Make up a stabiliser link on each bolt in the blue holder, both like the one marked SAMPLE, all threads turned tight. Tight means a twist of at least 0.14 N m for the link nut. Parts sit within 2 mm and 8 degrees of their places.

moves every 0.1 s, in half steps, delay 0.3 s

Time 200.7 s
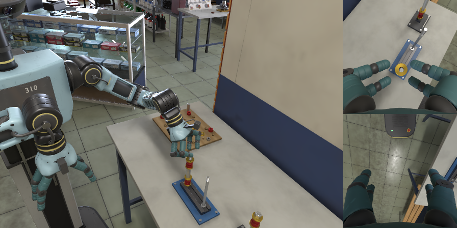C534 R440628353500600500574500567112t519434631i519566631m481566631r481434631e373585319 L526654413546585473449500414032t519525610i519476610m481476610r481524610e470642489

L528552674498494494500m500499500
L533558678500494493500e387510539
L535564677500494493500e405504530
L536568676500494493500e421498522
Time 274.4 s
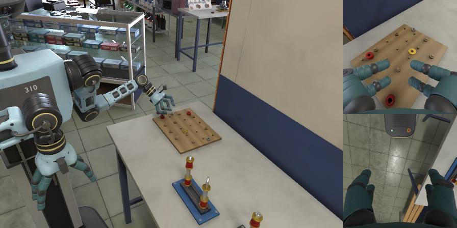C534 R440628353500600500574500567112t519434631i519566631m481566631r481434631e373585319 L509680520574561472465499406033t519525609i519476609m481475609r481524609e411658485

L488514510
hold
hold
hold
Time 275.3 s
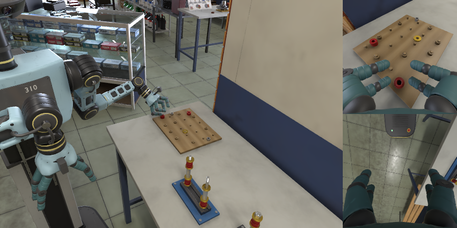C534 R440628353500600500574500567112t519434631i519566631m481566631r481434631e373585319 L503688527574560470463500407033t519525609i519476609m481475609r481524609e410657487

L497522502
L496512500
hold
L497502499
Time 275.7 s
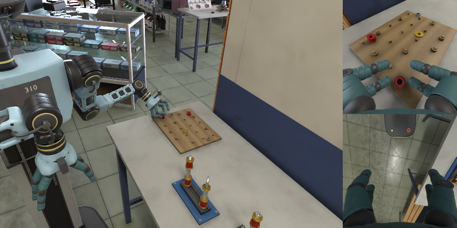C534 R440628353500600500574500567112t519434631i519566631m481566631r481434631e373585319 L503693527574560470463499407033t519525609i519476609m481475609r481524609e411657487

Lt500495500i500505500m500505500r500495500
hold
Lt500495500i500505500m500505500r500495500
hold
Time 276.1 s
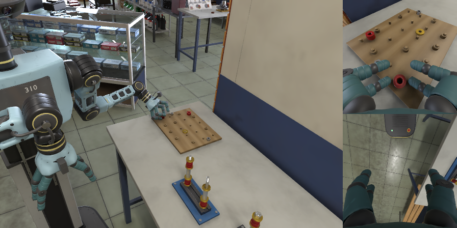C534 R440628353500600500574500567112t519434631i519566631m481566631r481434631e373585319 L503694527574560470463499407033t519525609i519476609m481475609r481524609e411657486

Lt500497498i500505497m500505497r500495497
Lt500494496i500510494m500510494r500490494
Lt500492494i500513491m500514490r500487491
Lt500494496i500509494m500511492r500489493
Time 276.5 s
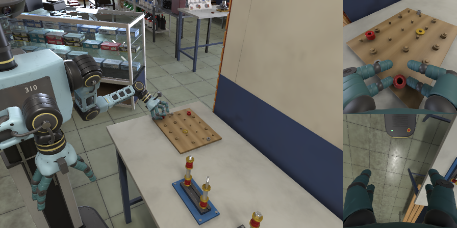C534 R440628353500600500574500567112t519434631i519566631m481566631r481434631e373585319 L503695527574560470463499407023t519520609i519481609m481480609r481520609e411657486

Lt500502502i500495504m500500501r500499501
Lt500504503m500500502r500499502
hold
Lm500502501
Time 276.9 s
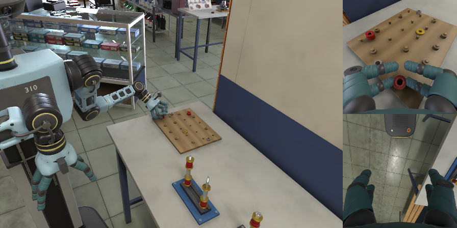C534 R440628353500600500574500567112t519434631i519566631m481566631r481434631e373585319 L503695527574560470463499407005t519513606i519492602m481483607r481518608e411657486

hold
Li500499501
Lm500503499r500497499
L497496499
L497482499r500497498
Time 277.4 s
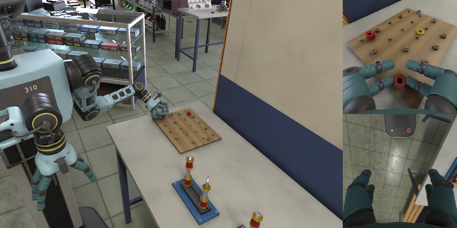C534 R440628353500600500574500567112t519434631i519566631m481566631r481434631e373585319 L503694527574560470463500407018t519517609i519483609m481481610r481518610e411657486

L501464497m500504498
L510444486502498499500r500496498
L526428469502496499500r500496498
L546422442500492500500m500504497
L565418416499488498500r500496497
